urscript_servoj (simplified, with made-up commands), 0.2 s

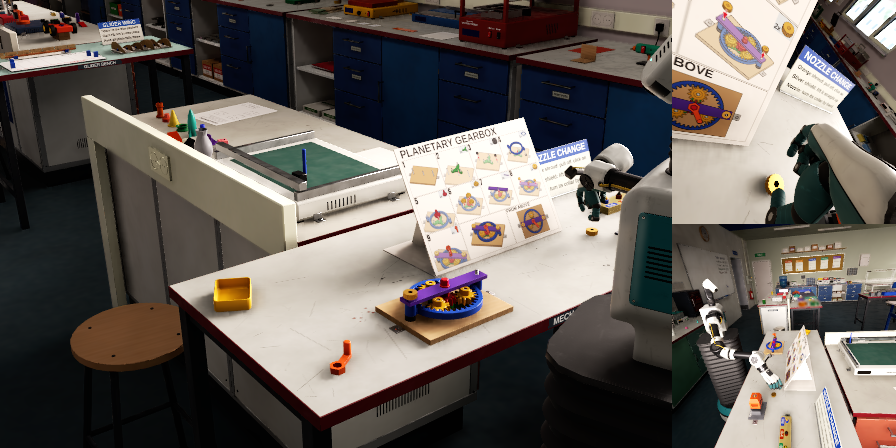R joints 10 64 62 41 -53 32, 384 -768 54, 0 -5 -100, 65 -76 4, 29, tips 16 17 107, 16 76 108, 6 44 74, -10 41 66, -21 39 59. Torso joints 419. Base. Camera -259 1246 885, 55 -75 -38, -81 -58 -3
servoj([0.1755, 1.1196, 1.0874, 0.7148, -0.9236, 0.5537])
rq_move(179)
set_thumb([0.016, 0.017, 0.107])
set_index([0.016, 0.076, 0.108])
set_middle([0.006, 0.044, 0.074])
set_ring([-0.010, 0.041, 0.066])
set_little([-0.021, 0.039, 0.059])
set_torso([0.419])
set_base([0.000, 0.000, 0.0000])

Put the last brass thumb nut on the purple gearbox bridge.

servoj([0.2411, 1.1157, 0.9901, 0.7847, -0.9292, 0.4490])
set_thumb([0.016, 0.016, 0.107])
set_index([0.016, 0.077, 0.108])
set_ring([-0.010, 0.041, 0.065])
set_base([0.000, 0.000, -0.0004])
